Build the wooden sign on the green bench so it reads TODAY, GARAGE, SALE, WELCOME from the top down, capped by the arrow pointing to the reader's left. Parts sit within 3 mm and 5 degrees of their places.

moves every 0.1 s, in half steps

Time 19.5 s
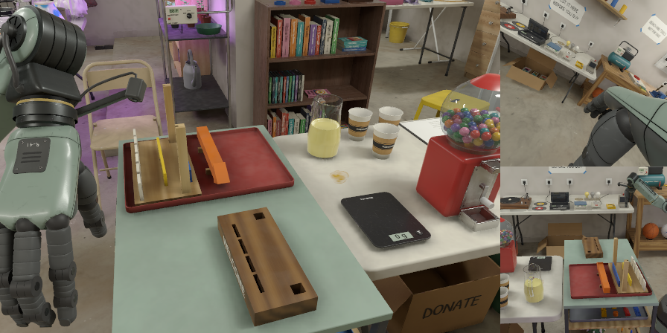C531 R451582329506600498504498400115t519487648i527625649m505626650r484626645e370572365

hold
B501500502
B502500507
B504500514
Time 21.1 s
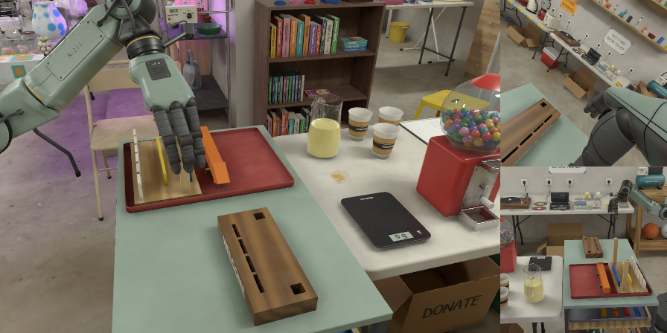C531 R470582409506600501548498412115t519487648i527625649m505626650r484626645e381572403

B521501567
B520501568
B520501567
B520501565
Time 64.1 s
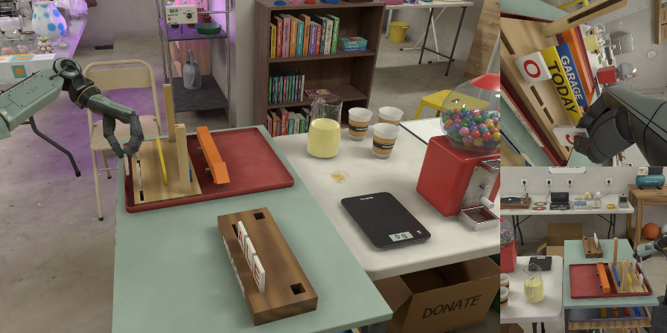C531 R414630479519579441595499530003t520544648i528565650m505567650r484560645e341588422

R523490402
R534492406
R543494411500500498500
R554496419499500496500
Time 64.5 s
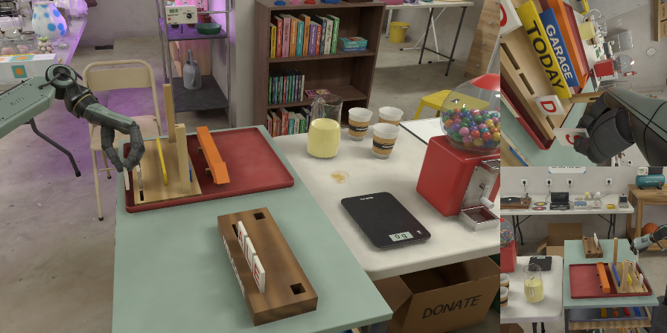C531 R421628458519579442595499530003t520544648i528565650m505567650r484560645e335588408

R566496427t502514496
R576496435
R583498444497498496500
R589500453
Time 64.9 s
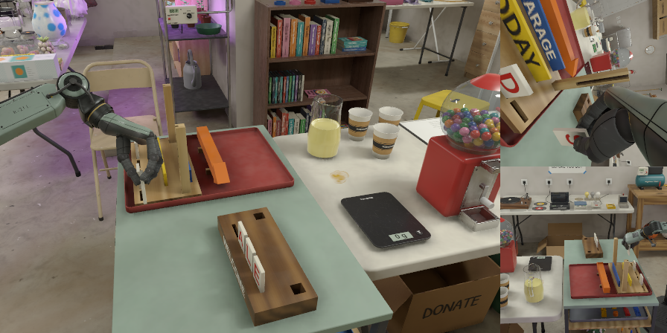C531 R437627444520579441595498530003t520544648i528565650m505567650r484560645e334588408

R592500459
R595500462
R597500466501498496500
R598500468
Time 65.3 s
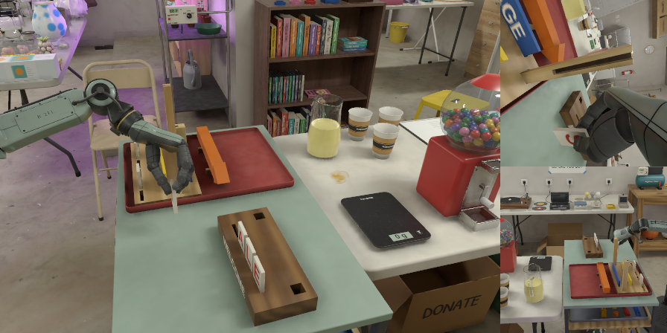C531 R456627436521578441595498530003t520544648i528565650m505567650r484560645e343588414

R596500470
R597500472
R599502472
R595504473
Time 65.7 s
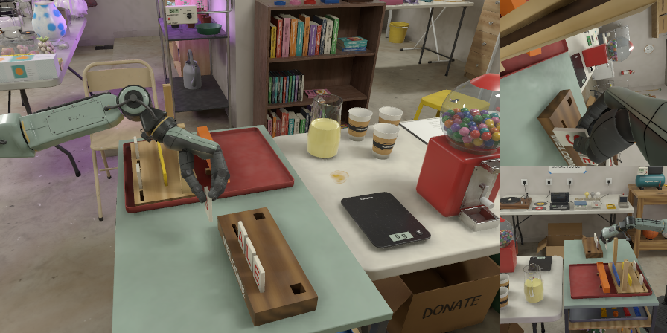C531 R480628428521578441595497530003t520544648i528565650m505567650r484560645e359586419

R587508474
R558518483
R527526493
R510520498
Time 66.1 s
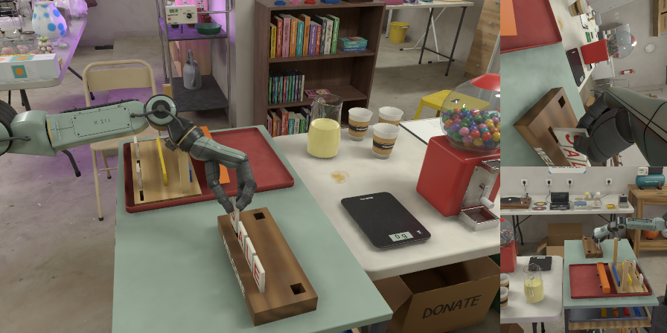C531 R493632424521578441595497531003t520544648i528565650m505567650r484560645e370582420

hold
R500502502500498498500
hold
hold
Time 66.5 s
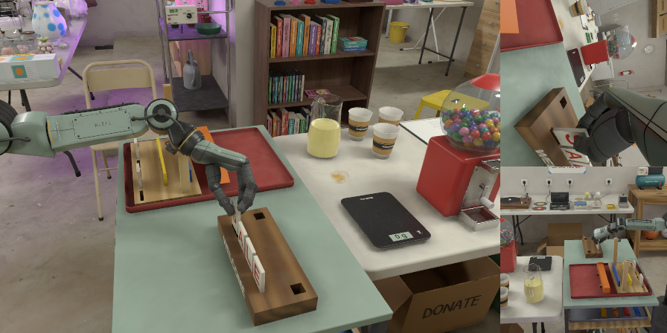C531 R493633424523578442595496531003t520544648i528565650m505567650r484560645e370582420

hold
R500502500
R500504500
R500506500500502500500
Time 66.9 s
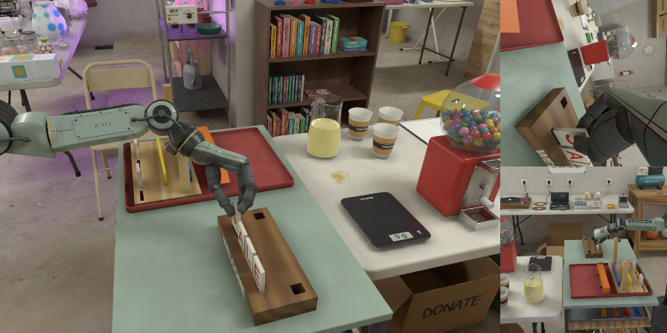C531 R493633424523578442595496531003t520544648i528565650m505567650r484560645e370582420

R500506500
R500508500
R500512500
R500514500
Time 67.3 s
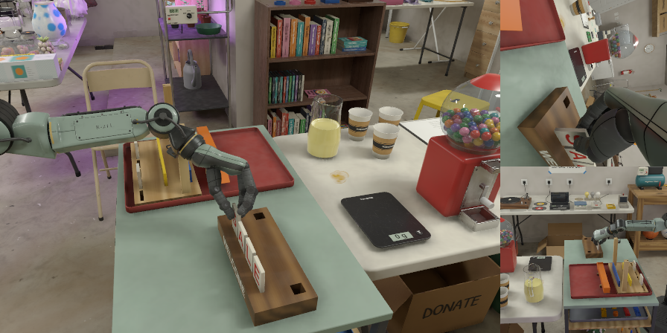C531 R493636424522578441595496531003t520544648i528565650m505567650r484560645e370582421

R500514500
R498514500
R500510500
R500504500
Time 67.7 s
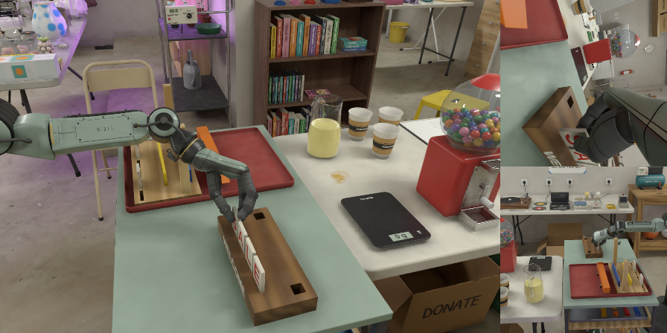C531 R493638424522578441595496531003t520544648i528565650m505567650r484560645e371582421

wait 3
Rt501507498i499495498m500498499
R500500500t501500500i500500501m500499500
Rt500499500i500501500m500501500r500501500
hold
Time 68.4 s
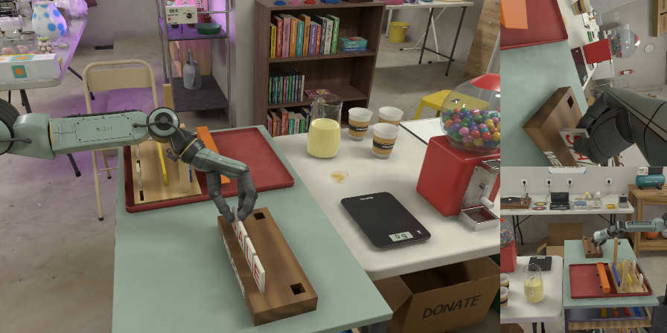C531 R493638424522578441595496531006t520542649i528567651m505568650r484561645e371582421

R500498500t500499500i500501499m500501500r500502500
Rm500502500r500502500
Rt500495500i500505500m500505500r500506500
R500496500t500492500i500510500m500509500r500512500
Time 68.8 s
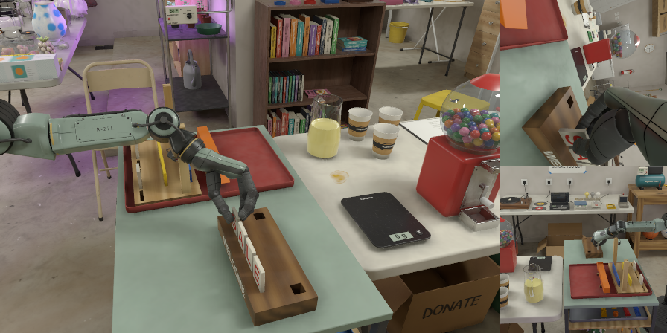C531 R493638424522578441595496531010t519540649i528568650m505570650r484563645e370582421

R500490500t500490500i500513500m500511500r500518500
R500484500t500489500i500513500m500511500r500512500
R498468500t500489500i499511500m500511500r500514500
R492452503t500489500i499511500m500511500r500512500
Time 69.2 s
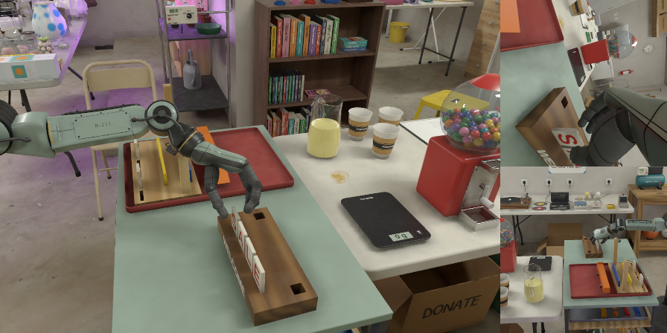C531 R493632424523578441595496531040t519526649i527585650m505585650r484584645e370582420

R472442515496500501500t500489500i500511500m500511500r500513500
R450438525492500499500t500490500i500509500m500509500r500511500
R435440536492502499500t500494500i500506500m500506500
R428446542490502500500t500498500
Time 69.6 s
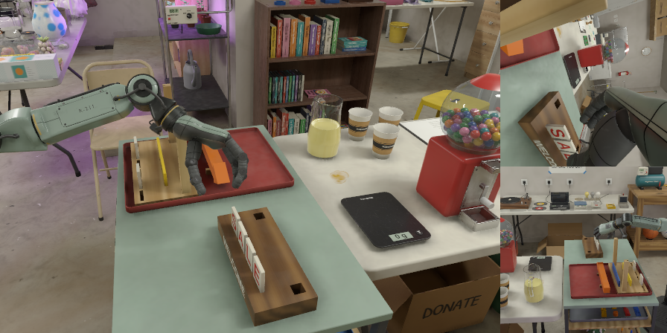C531 R481619430523575438595496531062t519515649i527596650m505596650r484596645e363585421

R430452551490502500500
R436456561490502500500
R446458571490502500500
R451460578490502502500
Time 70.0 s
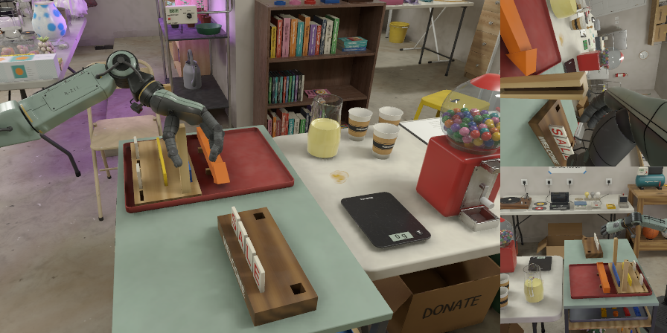C531 R469610441524571433595497531062t519516649i527597650m505597650r484597645e356586423

R456462583490502502500
R461464588492502499500
R465466588492502499500
R468470583492502501500
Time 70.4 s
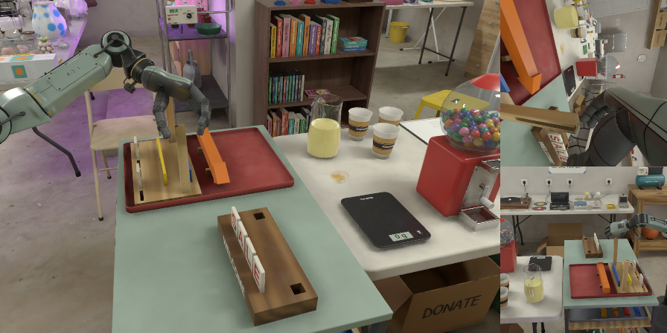C531 R459601462523565428595499530062t519516649i527597650m505597650r484597645e358584432

R475484564
R485500541498502500500
R493504520498500500500
R497502507
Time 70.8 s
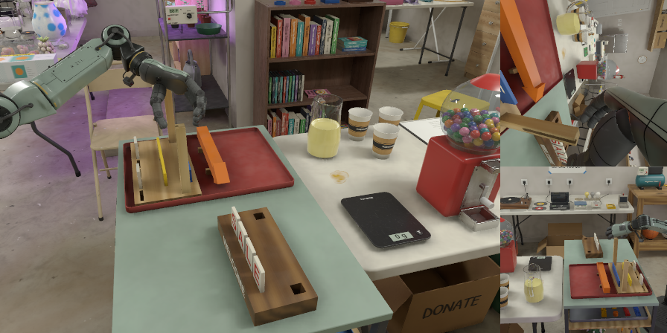C531 R456600470523564426596500530062t519516649i527597650m505597650r484597645e360582438

hold
hold
R500524500t500503500i500498500m500498500r500498500
R500548500t500506500i500495500m500495500r500495500
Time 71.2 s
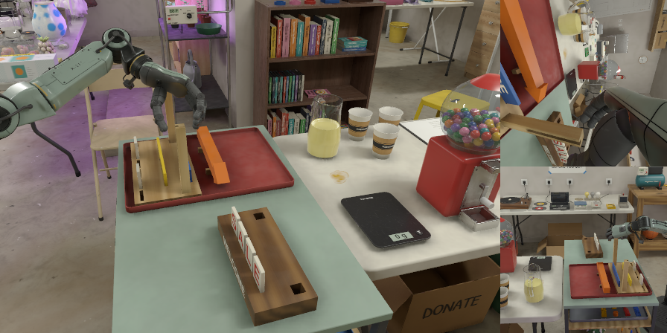C531 R456602470523564427596500530061t519516649i527597650m505596650r484597645e360582437

R500562500m500495500
R500564500t500505500i500495500m500495500r500495500
R500558500t500504500i500494500m500495500r500495500
R500546500t500504500i500494500m500495500r500495500
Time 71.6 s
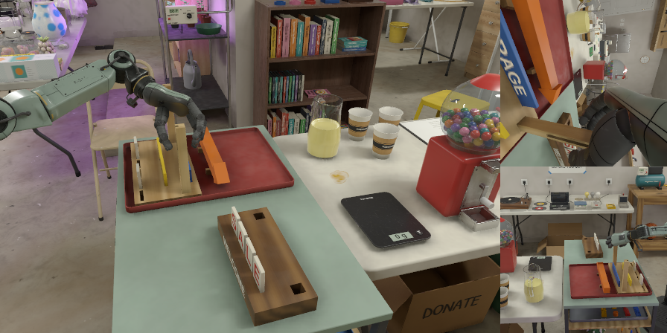C531 R456617470523564426596500529046t519523649i527589650m505589650r484589645e359583436

R500526500t500504500i500494500m500495500r500495500
Rt500504500i500494500m500495500r500495500
Rt500504500i500494500m500495500r500495500
Rt500504500i500494500m500495500r500495500
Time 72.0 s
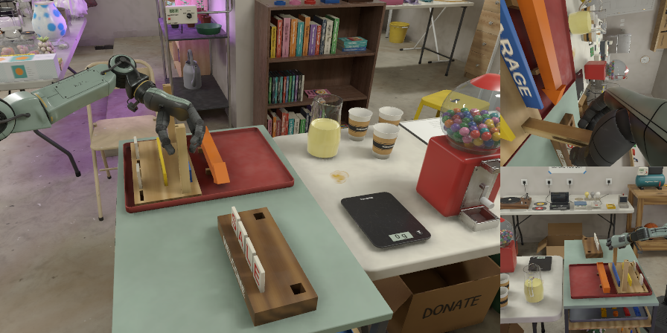C531 R456619470523564426596500530036t520527649i527582650m505583650r484584645e358583436

Rt500505500i500494500m500495500r500495500
Rt500505500i500494500m500495500r500495500
Rt500505500i500494500m500495500r500495500
Rt500505500i500494500m500495500r500495500
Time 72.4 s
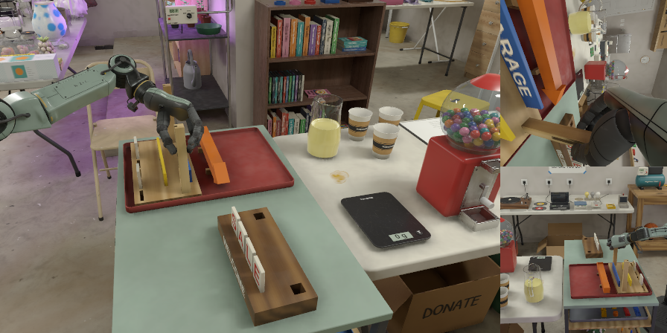C531 R456619470523564427595500530024t520533649i527575650m505577650r484578645e358583435

Rt500505500i500494500m500495500r500495500
Rt500500499i500499500m500495500r500495500
Ri500499499m500495500r500495500
Rt500506499i500494499m500499500r500494500
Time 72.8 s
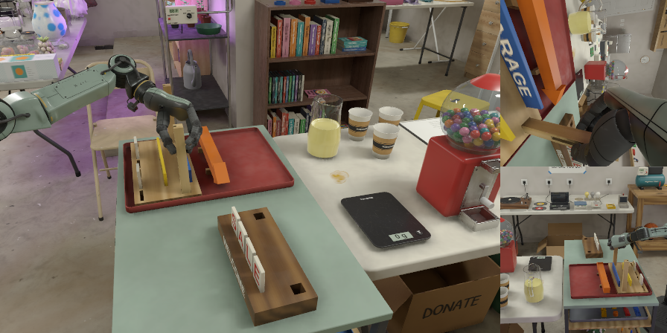C531 R456619470523564427595500530021t520532649i527573650m505571650r484570645e358583435

R500494500t500514498i500491498m500499499r500494500
R498488500t501520496i500488497m500498498
R498482500t501521494i499487495m500496497r500497499
R500476500m500495498r500497499
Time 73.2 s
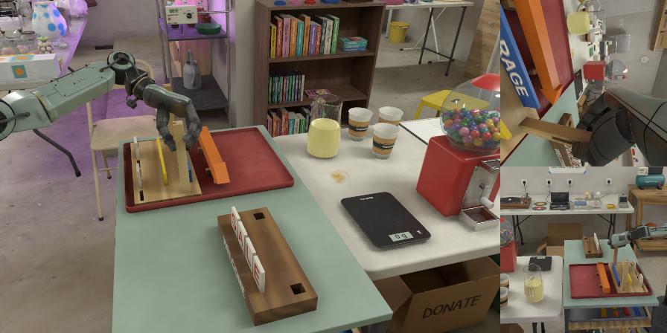C531 R456617470523564427595500530018t520535649i527572651m505572650r484567646e358583435

R500470500i499486495
R500470500
R500480500
hold
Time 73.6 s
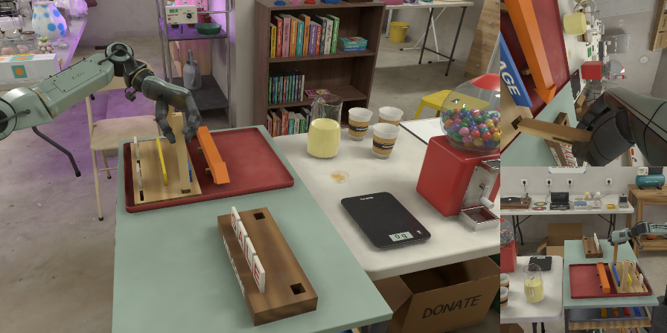C531 R456611470523564427595500530017t520536649i527572651m505572650r483566646e359583436

hold
hold
R507494493498492500500
R516488487498484500500
R523490480498476500500
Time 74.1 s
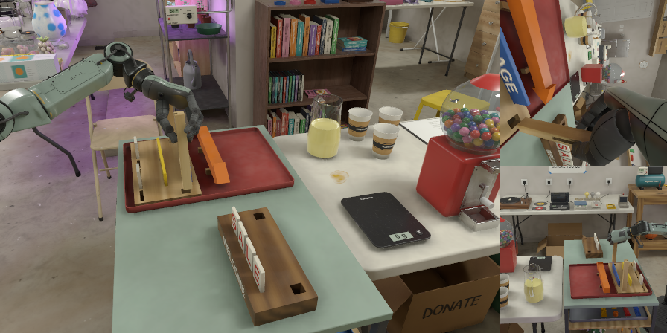C531 R458610469527563428594500535017t520536649i527572651m505572650r483566646e358584434

R528494475498468500500
R529496472498464498500
R530496474498462498500
R530496474498462500500
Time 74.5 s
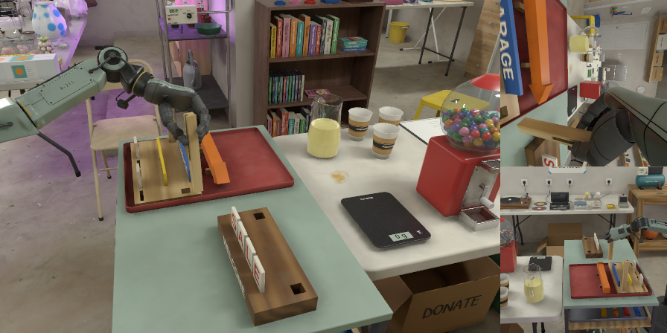C531 R465609464545562436581501559017t520536649i527572651m505572650r483566645e353586425

R529496472498464500500
R531496472496464499500
R531496472496464499500
R531496472498464500500
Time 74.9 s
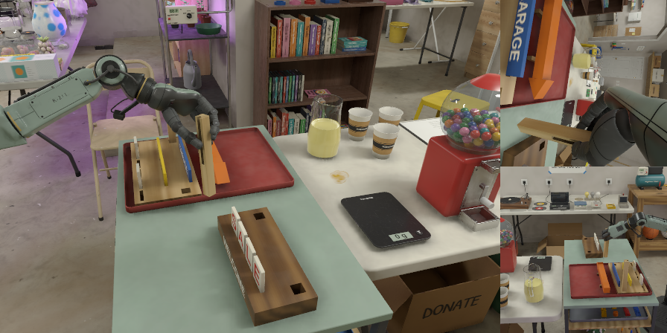C531 R473608458561561449562504579017t520536649i527572651m505572650r483566645e350587419

R531496472498464500500
R533496472498464498500
R533496472498464498500
R533496472498464500500
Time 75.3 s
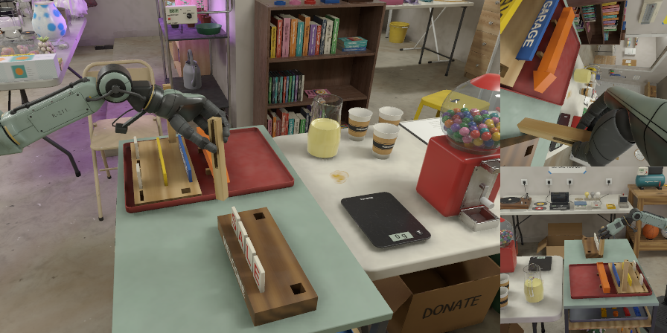C531 R481607453573560467538505592017t520536649i527572651m505572650r483566645e351587416

R533494472498464500500
R533494472496464501500
R535496471496464501500
R535496471498464500500
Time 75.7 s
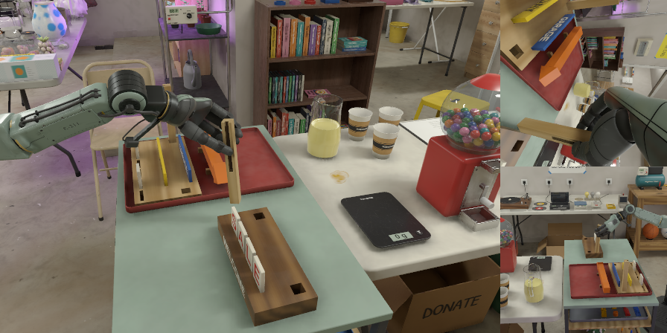C531 R489606447580559487511507599017t520536649i527572651m505572650r483566645e360586414

R535496471498466500500
R535494471496466501500
R536496473496464501500
R536496473496464501500
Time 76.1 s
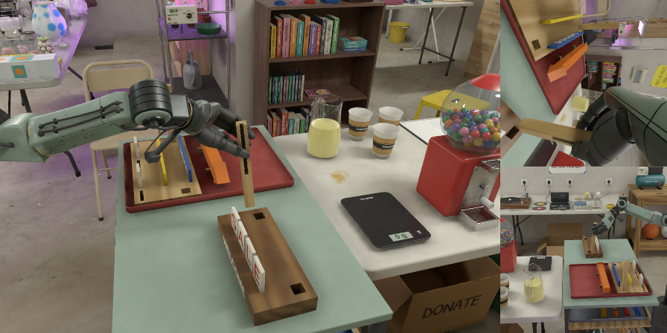C531 R496605443581559505487509599017t520536649i527572651m505572650r483566645e374581410

R534500474496468501500
R523514480498478500500
R510528490500488502500
R502522498
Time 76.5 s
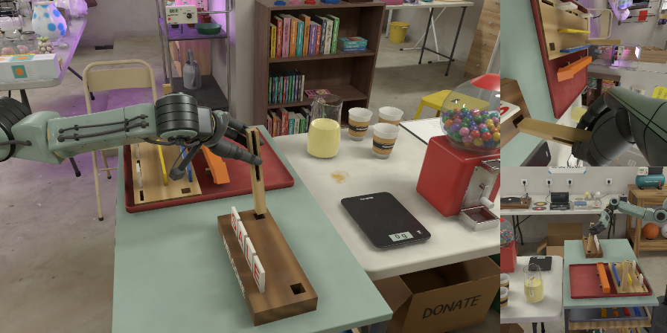C531 R502607438578559521467511594017t520536649i527572651m505572650r483565645e386576406

R500506500498500500500
Rt500519495r501497499
R500500500
hold
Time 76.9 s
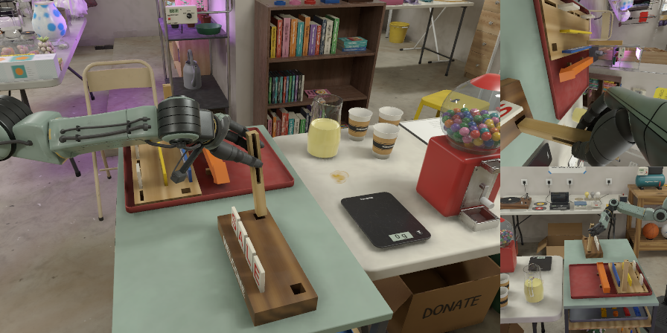C531 R502609438577559521466511593017t520535649i527572651m505572650r484565645e386576406

hold
R498502500
R496504501500502502500
R496506501
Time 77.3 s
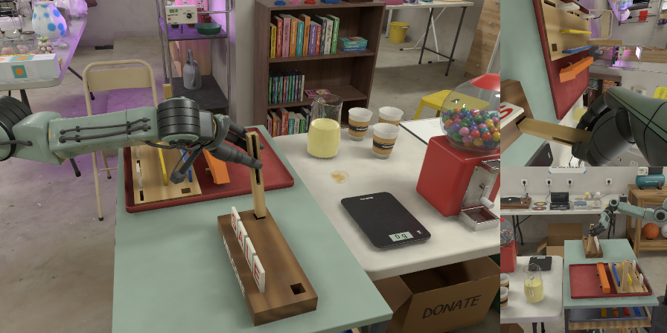C531 R502610438577560521466511594017t520535649i527572651m505572650r484565645e386576406

R498508500
R494506503
R492502503
R502502500501500504500
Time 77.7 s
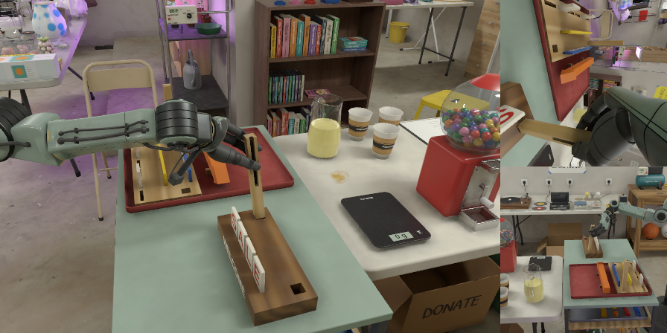C531 R501611439577561521466511594017t519535649i527572651m505572650r484565645e384577407

R513504494504498509500
R520506488506498513500
R522508488508500513500
R515514491506500509500
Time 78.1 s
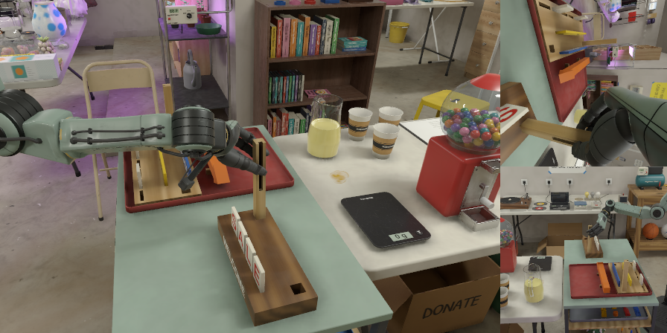C531 R505613437571566524465503594017t519535649i527572651m505572650r484565645e392572405

R506520497
R500520500500500502500
R500518500
R500514500
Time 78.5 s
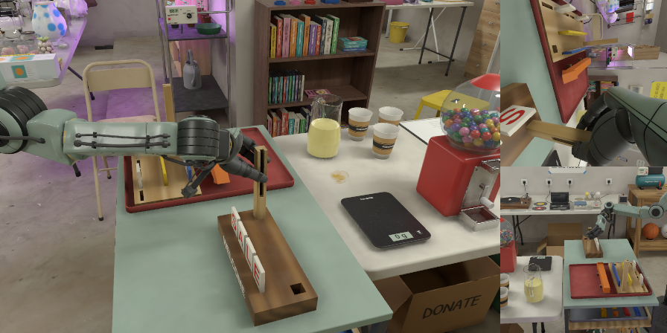C531 R505618436570567525465502594017t519535649i527572651m505572650r484565645e394571404

R500510500
hold
hold
hold
Rt500510498i500493498m500498499r500499500
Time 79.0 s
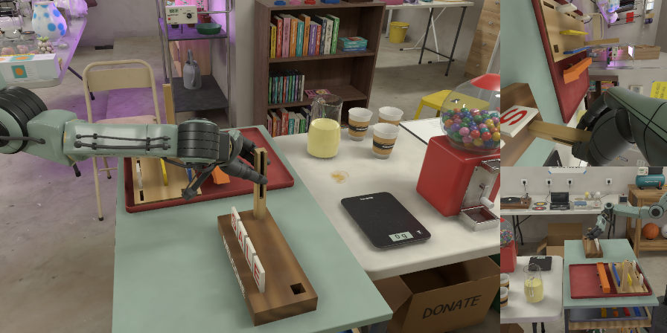C531 R505619437570567525465502594018t519535649i527572651m505572650r484565645e394571404

Rt501500500i500499500m500499500r500499500
R500498500t500499500i500501500m500501500r500501500
hold
Rt499500500i500501500m500502500r500502500
R500498500i500501500r500502500
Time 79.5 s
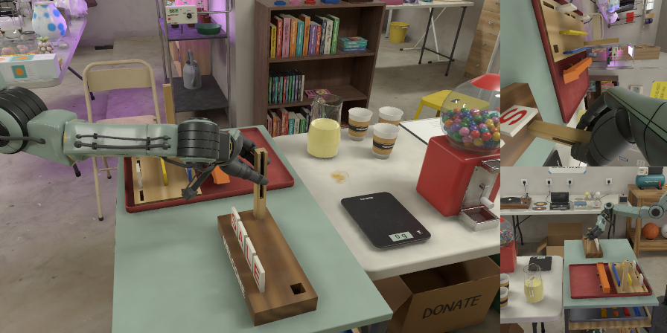C531 R505618437570567525465502594022t520533649i527574651m505573650r484566646e394571404

Rt500496500i500505500m500505500r500505500
R500496498t500493499i500510499m500508500r500509499
R500490500t500492499i500511499m500511500r500514500
R498484500t500491499i500511499m500511500r500518500
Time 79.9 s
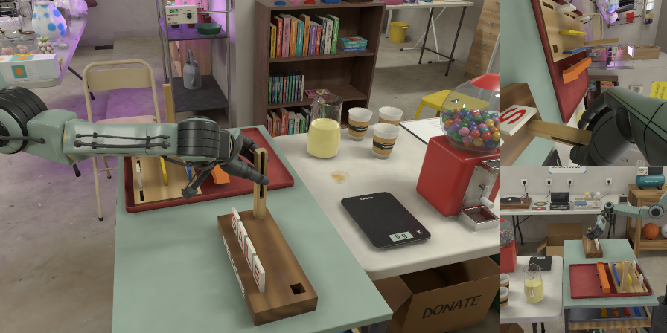C531 R505617436570567525465502594036t519527649i527583650m505582650r484576645e394571404

R498466500t500491500i500510500m500511500r500513500
R500446500t500490500i500510500m500511500r500513500
R500420502i500508500r500511500
R496408509t500497500r500508500
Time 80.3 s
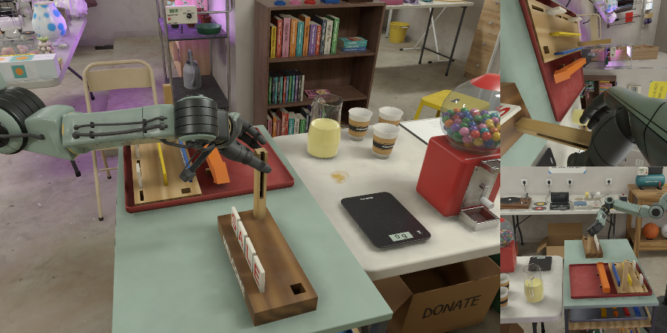C531 R505605436570567525465502594060t519516649i527595650m505595650r484594645e394571404

R479418532
R460442558
R447470577500502500500
R441492588
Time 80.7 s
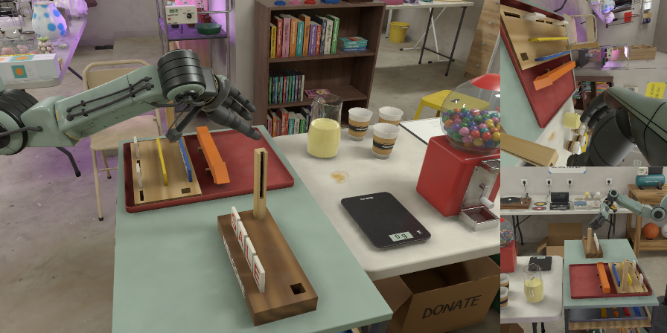C531 R497592447570567524466502594062t519515649i527597650m505596650r484597645e389574409

R439500590
R441502588502500500500
R440502586502502502500
R439500586
